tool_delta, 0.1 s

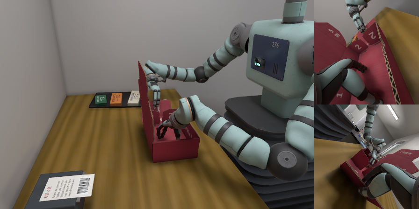R -6 431 972, -4 94 -33, 21 -32 -92, 10, tips 13 26 104, 18 49 105, 3 50 105. L 48 468 717, -2 100 1, 65 2 -76, 80, tips 13 7 104, 18 -85 105, 3 -85 105. Base. Camera 481, 0 40 91, 100 0 0

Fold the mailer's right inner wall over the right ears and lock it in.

R498510500507500500496t500500501i500495500m500495500 L499501511498501500485t502495501i500500500m499499502 B500500500
